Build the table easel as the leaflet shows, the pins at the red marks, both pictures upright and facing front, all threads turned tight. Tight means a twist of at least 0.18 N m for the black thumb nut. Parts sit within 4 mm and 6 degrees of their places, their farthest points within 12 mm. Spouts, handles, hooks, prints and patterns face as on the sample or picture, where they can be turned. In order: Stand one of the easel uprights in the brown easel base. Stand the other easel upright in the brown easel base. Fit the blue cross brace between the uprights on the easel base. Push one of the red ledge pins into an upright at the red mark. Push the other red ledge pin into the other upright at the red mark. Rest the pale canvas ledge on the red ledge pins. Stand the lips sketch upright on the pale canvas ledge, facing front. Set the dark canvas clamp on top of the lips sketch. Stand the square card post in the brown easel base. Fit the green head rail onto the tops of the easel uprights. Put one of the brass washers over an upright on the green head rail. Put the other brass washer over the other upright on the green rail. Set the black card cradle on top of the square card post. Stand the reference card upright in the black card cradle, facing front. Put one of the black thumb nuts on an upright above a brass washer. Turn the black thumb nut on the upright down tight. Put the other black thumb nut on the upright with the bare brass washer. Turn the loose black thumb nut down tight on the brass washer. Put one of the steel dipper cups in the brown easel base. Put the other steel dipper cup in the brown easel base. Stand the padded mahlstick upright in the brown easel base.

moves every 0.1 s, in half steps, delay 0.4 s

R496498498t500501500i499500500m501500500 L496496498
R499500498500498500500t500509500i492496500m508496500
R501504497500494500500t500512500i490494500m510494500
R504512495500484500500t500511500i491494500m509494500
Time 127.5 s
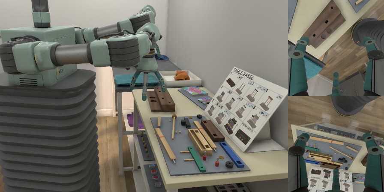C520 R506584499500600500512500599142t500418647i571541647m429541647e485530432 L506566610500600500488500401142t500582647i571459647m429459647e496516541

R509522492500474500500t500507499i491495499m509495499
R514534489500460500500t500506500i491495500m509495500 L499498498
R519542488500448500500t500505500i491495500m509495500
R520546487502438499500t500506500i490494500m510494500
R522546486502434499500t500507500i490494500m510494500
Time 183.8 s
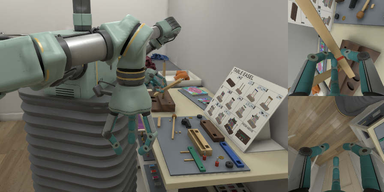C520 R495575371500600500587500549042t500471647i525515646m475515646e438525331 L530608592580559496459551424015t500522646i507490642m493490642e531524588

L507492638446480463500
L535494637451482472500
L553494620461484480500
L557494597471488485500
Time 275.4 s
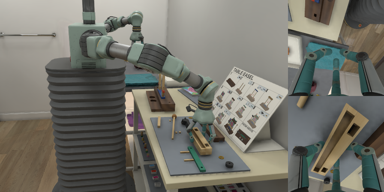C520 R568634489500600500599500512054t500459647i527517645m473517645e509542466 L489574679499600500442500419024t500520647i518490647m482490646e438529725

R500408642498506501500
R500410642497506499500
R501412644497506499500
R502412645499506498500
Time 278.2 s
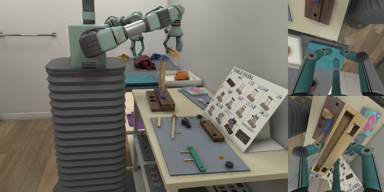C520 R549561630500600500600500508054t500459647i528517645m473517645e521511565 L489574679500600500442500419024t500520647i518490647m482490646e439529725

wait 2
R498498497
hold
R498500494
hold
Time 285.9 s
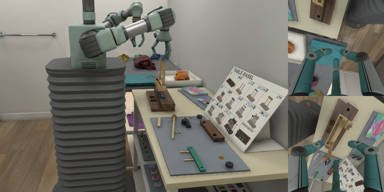C520 R532566626499600500600501504072t500456647i538522646m463522646e524508555 L489559679500600500442500419024t500520647i518490647m482490646e441523724

R486520336502532499500
R484522337501528502500
R481522336499526503500e475516345
R480522335499524503500e467524343
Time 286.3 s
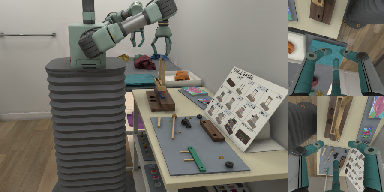C520 R531560604506600501598494479072t500456647i538522646m463522646e524498533 L489559679500600500442500419024t500520647i518490647m482490646e441523724

R479522333499522503500e456532345
R478524334499520503500e445538346
R476524335500520504500
R474522339500518504500
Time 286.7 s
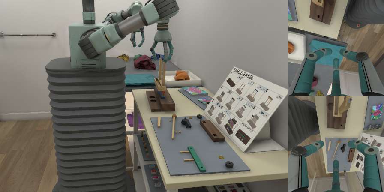C520 R529564577506600501592494462072t500456647i538522646m463522646e521498507 L489559679499600500442500419024t500520647i518490647m482490646e441523724

R473520337499516506500
R470520341499514506500
R471520346499514506500
R471518362499510506500
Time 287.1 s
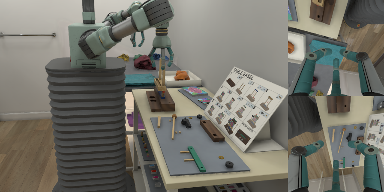C520 R525568551505600501587496452072t500456647i538522646m462522646e512504481 L489559679500600500442500419024t500520647i518490647m482490646e440523724

R475516383498508504500
R481510415
R486506445
R491500470498500501500
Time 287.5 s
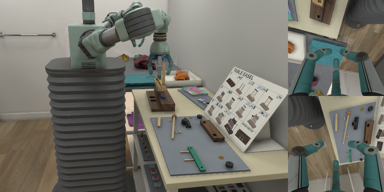C520 R520572525502600501583498444072t500456647i538522646m462522646e495514458 L489559679500600500442500419024t500520647i518490647m482490646e440523724

hold
R498498497
hold
hold
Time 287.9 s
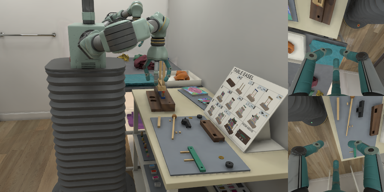C520 R517574508501600500581500441072t500456647i538522646m462522646e482523447 L489559679500600500442500419024t500520647i518490647m482490646e441523724

hold
hold
hold
R498496501
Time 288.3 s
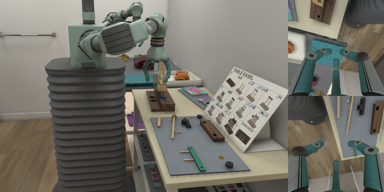C520 R516574507500600500581500441072t500456647i538522646m462522646e481523447 L489559679499600500442500419024t500520647i518490647m482490646e441523724

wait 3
B500500499
B499502492
B499506478
B498512460
B498516445
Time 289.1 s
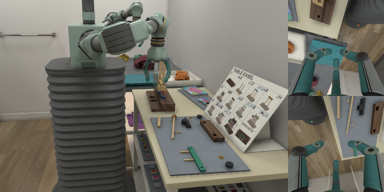C520 R516574507500600500581500441072t500456647i538522646m462522646e481523447 L489559679500600500442500419024t500520647i518490647m482490646e441523724

B497519433
B497520426
B496521423
B496521425
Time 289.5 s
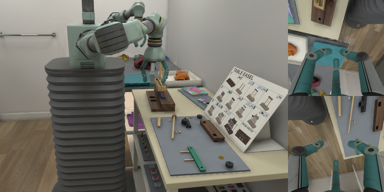C520 R512574504500600500578500437072t500456647i538522646m462522646e473523446 L494559677500600500437500422024t500520647i518490647m482490646e448523725

B497519431
B498516442
B498512456
B498508472
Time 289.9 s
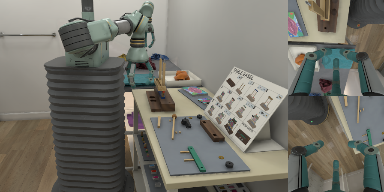C520 R493574497500600500564500423072t500456647i538522646m462522646e444523447 L509559670500600500424500436024t500520647i518490647m482490646e473523725

hold
hold
hold
hold
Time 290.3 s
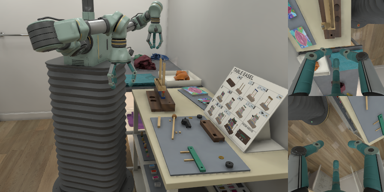C520 R476574493500600500550500414072t500456647i538522646m462522646e420523452 L521559661500600500414500449024t500520647i518490647m482490646e494523721

hold
hold
L512510504499494503500
L532524506500484504500
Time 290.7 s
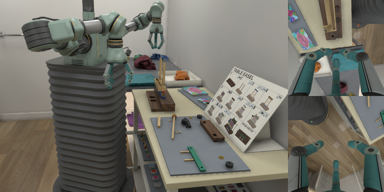C520 R474574492500600500549500413072t500456647i538522646m462522646e417523453 L522559660500600500413500451024t500520647i518490647m482490646e497523721

L569548508498468508500
L600566512499452510500
L625584518500438512500
L634590521503430512500
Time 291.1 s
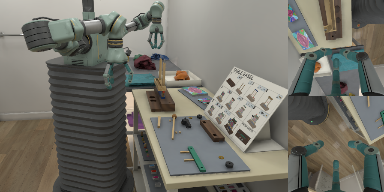C520 R474574492500600500549500413072t500456647i538522646m462522646e417523453 L522559660500600500413500451024t500520647i518490647m482490646e497523721

L638594524504424510500
L637596525504422507500
L635598526507422503500
L634600524509422499500
